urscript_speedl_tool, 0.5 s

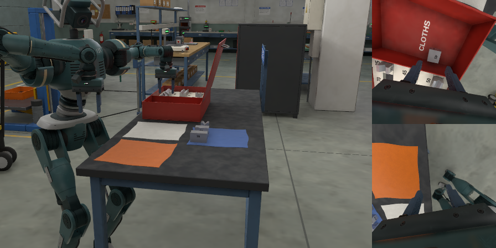R -370 341 1356, 0 100 0, -100 0 0, 59. L -102 375 1908, 1 100 0, -99 1 10, 58. Base. Camera 503, 0 28 96, 100 -1 0

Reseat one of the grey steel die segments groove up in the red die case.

speedl(in_tool([0.000, 0.000, 0.000, 0.00, 0.00, 0.00]), a=5) # right
rq_move(118) # right
speedl(in_tool([0.000, 0.000, 0.072, 0.00, 0.00, 0.00]), a=5) # left
rq_move(121) # left
set_base([0.000, 0.000, 0.000])
